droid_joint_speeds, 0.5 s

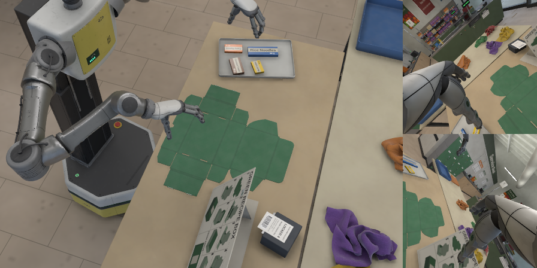R joints 59 74 -46 133 56 -51 25, 622 -178 427, 46 5 -89, 55 77 32, 104, tips 9 -10 133, 25 112 135, 6 113 135, -11 113 131. L joints 59 55 -16 122 63 -115 54, 611 284 486, 0 0 -100, -100 0 0, 104, tips 9 10 133, 25 -112 135, 7 -113 135, -11 -113 131. Torso joints 799. Base. Camera 1097 -922 1713, -26 48 -83, 87 49 1

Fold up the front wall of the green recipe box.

[-0.05, 0.10, 0.03, 0.19, 0.53, -0.40, 0.39, 0.00, 0.000, 0.000, 0.000, 0.000, 0.000, 0.000, 0.000, 0.000, 0.000, 0.000, 0.000, 0.000, -0.01, 0.00, 0.00, 0.00, -0.01, 0.01, 0.00, 0.00, 0.000, 0.000, 0.000, 0.000, 0.000, 0.000, 0.000, 0.000, 0.000, 0.000, 0.000, 0.000, 0.004, 0.000, 0.000, 0.000]
